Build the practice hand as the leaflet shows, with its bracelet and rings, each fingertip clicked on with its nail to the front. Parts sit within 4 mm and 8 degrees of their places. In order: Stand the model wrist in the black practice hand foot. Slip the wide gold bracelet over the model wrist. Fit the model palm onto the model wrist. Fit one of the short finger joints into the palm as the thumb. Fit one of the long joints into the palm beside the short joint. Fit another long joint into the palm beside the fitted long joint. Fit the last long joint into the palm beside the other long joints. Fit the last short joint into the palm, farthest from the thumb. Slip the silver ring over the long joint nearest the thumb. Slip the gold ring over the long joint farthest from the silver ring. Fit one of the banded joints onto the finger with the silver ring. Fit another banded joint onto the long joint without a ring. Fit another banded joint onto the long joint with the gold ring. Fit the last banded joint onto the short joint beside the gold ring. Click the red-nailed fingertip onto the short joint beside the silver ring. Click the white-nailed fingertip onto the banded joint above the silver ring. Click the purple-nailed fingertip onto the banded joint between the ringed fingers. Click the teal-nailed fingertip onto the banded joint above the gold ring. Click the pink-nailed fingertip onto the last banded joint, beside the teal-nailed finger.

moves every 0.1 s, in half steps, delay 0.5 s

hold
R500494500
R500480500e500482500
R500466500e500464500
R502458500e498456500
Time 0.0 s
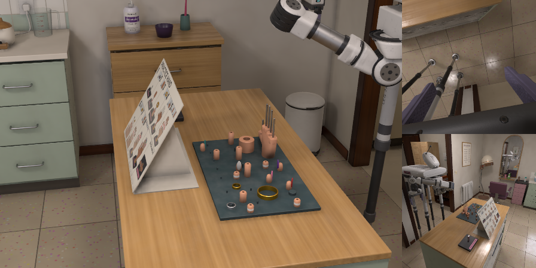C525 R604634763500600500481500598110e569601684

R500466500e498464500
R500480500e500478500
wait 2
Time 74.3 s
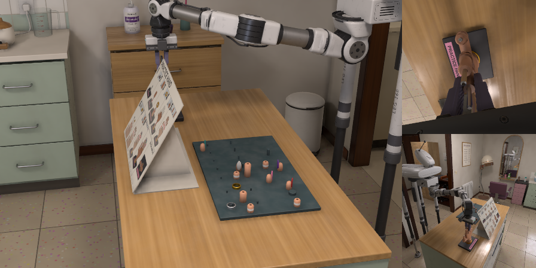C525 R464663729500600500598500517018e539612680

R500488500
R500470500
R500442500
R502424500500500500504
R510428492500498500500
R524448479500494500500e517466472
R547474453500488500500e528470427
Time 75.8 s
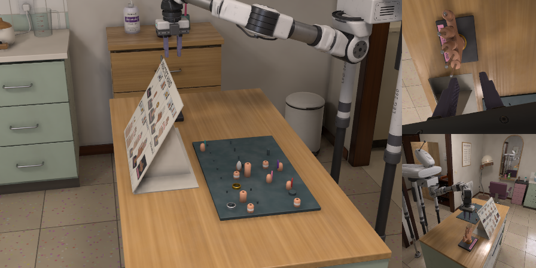C525 R477647717499600500596501529034e548602663

R572540390500476498500e596512426
R566540387500474500500e597516434
R562540385500474500500e599518442
R558540385500476498500e595518452
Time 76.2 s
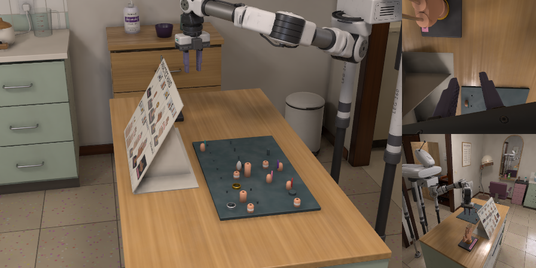C525 R495655696499600500589501545034e565602639

R556540383500476498500e593518460
R551540381500476500500e589520468
R549540379500476500500e585522474
R545540377500476500500e576524480
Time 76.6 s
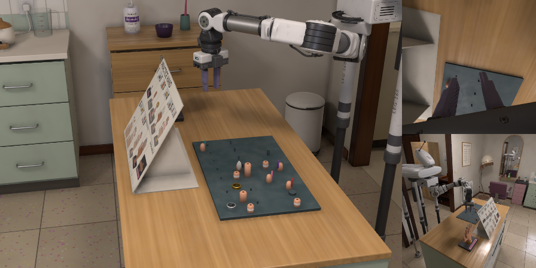C525 R509663673499600500580501560034e585604623

R539538377500476500500e564522485
R535538375498476500500e554524489
R533538377498476500500e546526491
R526540391500480500500e528522495
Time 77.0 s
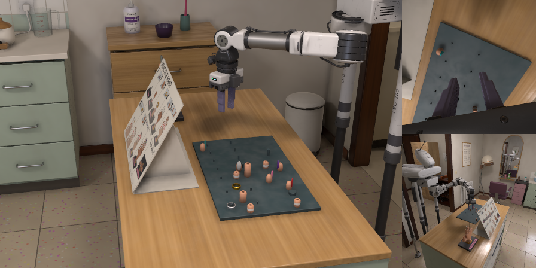C525 R522672646499600500566500575034e609610613

R518538410500484500500
R511534444500488500500
R505526474
R502516490498498500500
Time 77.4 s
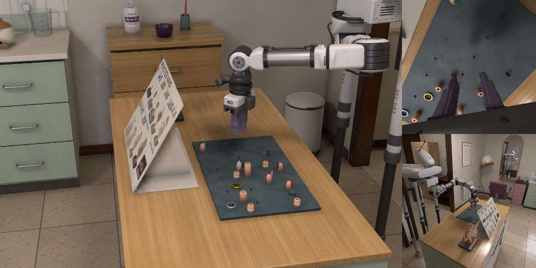C525 R529679623499600500554500584034e619613611

R500508498
R500502500
hold
hold
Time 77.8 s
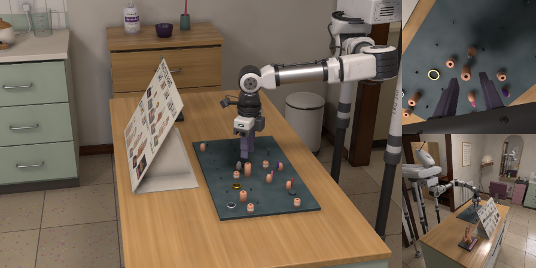C525 R534687604500600501543500590034e624618610

R500510500
R500520500
R500530500
R498534500
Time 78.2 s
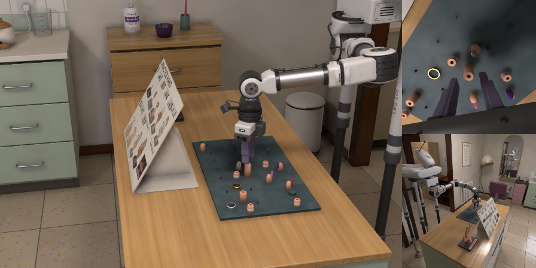C525 R534689603500600500543500590034e624620610

R500532500
R500526500500500500467
R500514500
R500508500
R500502500
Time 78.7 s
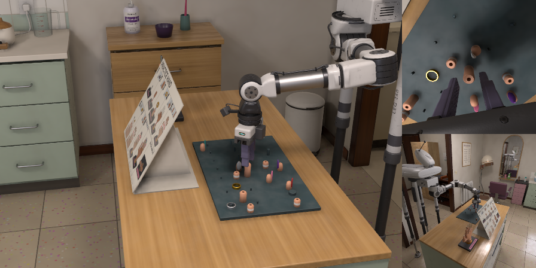C525 R534693603500600500543500590034e624622609

hold
hold
hold
hold
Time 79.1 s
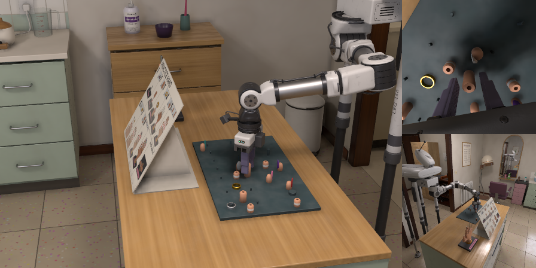C525 R534698603500600500543500590034e623625609

hold
R500486500e498484502
R500470502
R498450512500502500500
R495442524500504500500
R493448540500508500500
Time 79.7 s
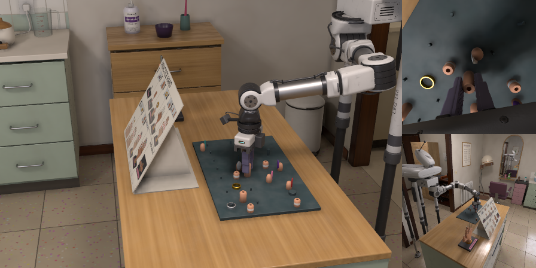C525 R534699603500600500543500590018e623625609

R489460556500512500500e486472504
R482466582500516498500e480474504
R474462601500520500500e468476505
R468460615500522500500e454476509
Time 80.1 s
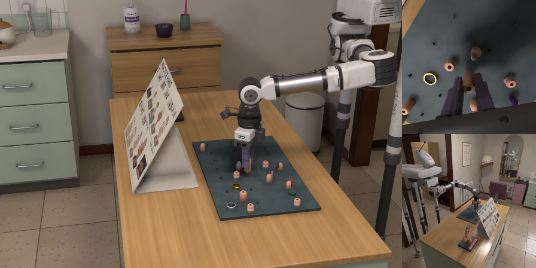C525 R534693604500600500543500590018e623621609

R463456621502524500500e442472513
R459454621502524498500e430474517
R455456621502526500500e424478520
R449456619500526500500e415480526
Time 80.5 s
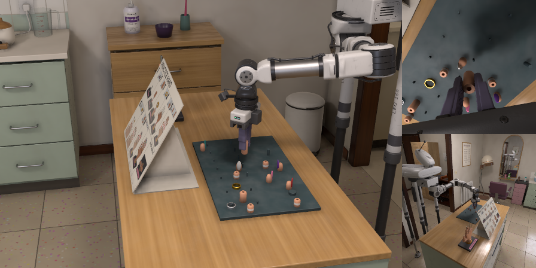C525 R531683618500600499552501586018e619615611

R448454617500526500500e409478534
R444454615500526500500e405478542
R440454613500524500500e405478550
R434454611500524500500e403482558
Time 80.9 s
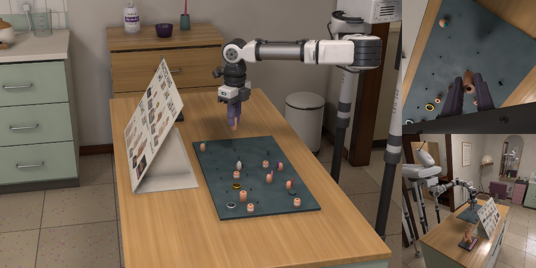C525 R524675640500600500564500577018e610610613

R430454609502526500500e405484566
R428454606502526502500e406486574
R424454604500526502500e410486584
R420454600500526502500e412488594
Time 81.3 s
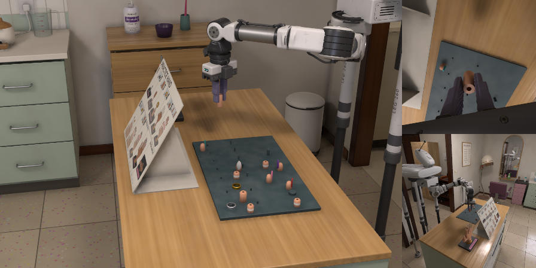C525 R513665664500600500577500564018e591606620

R416456598500524500500e416494602
R412456596500524502500e420498612
R412458592500524502500e427500622
R416464580500522502500e441502621
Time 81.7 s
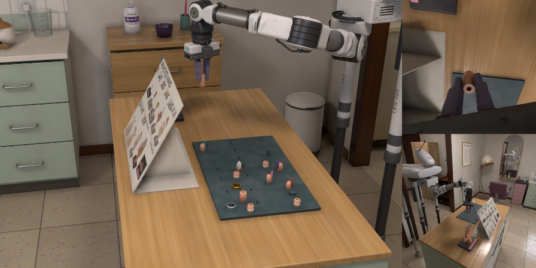C525 R499656687500600500587500549018e571602633

R427470566500518502500e454502615
R447482545498514502500
R467492525498508502500
R484498510
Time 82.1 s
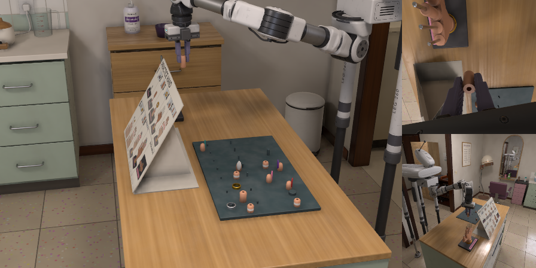C525 R482646708501600500595499532018e553601655

R492498502
hold
hold
R500500500500502500500
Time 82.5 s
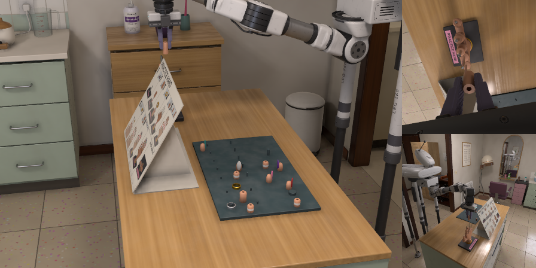C525 R467640722500600500598500519018e543601678

hold
hold
R500514498
R502524494
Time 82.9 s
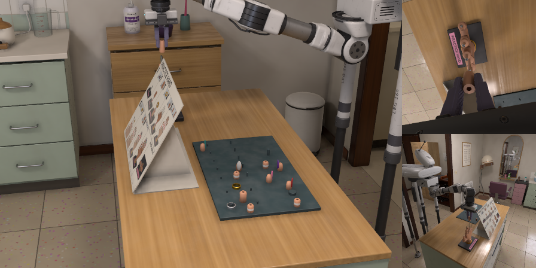C525 R465639724500600500598500518018e542601682

R502530494
R500524496
R500522498
R500518500
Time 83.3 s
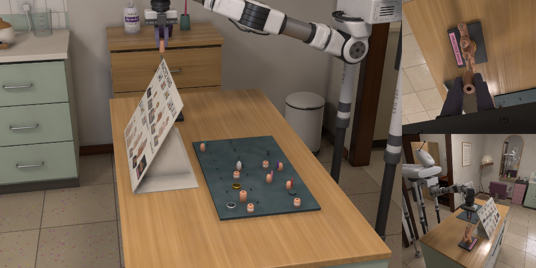C525 R465639724500600500599500517018e542601682

R500510500
hold
R500500500
hold
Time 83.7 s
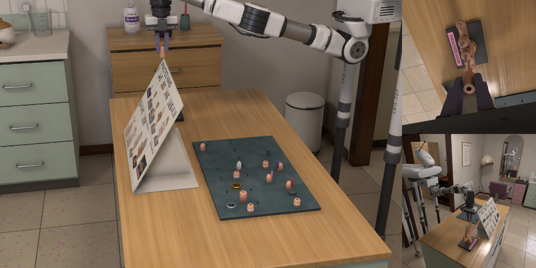C525 R465644723500600500599500517018e542604679

R500502500
R500510500
R500522500
R500542500e500512488
R500558500
